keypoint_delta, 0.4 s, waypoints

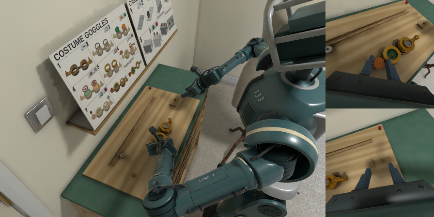R 124 806 914, -57 76 31, 47 -1 88, 50. L -35 853 608, -24 71 66, 94 -1 35, 34. Base. Camera 911, 0 71 70, 100 0 0

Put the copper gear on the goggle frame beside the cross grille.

L500500500514500505486500495 B500500500
